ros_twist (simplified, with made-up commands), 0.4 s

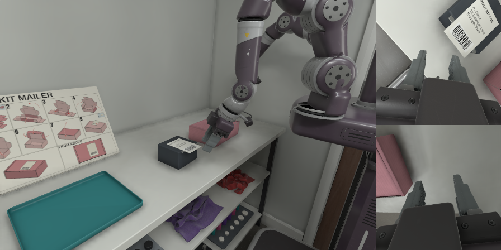R 492 -261 151, 4 14 -99, -2 -99 -14, 50. L 348 322 122, 45 9 -89, 60 -77 23, 41. Base. Camera 10 887 423, 56 -75 -34, -79 -61 4

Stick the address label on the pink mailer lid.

right_twist: {linear: {x: 0.000, y: 0.000, z: 0.000}, angular: {x: 0.00, y: 0.00, z: 0.00}}
right_gripper: {position: 0.050}
left_twist: {linear: {x: 0.057, y: -0.031, z: 0.024}, angular: {x: -0.98, y: -0.89, z: 0.98}}
left_gripper: {position: 0.041}
cmd_vel: {linear: {x: 0.000, y: 0.000}, angular: {z: 0.000}}
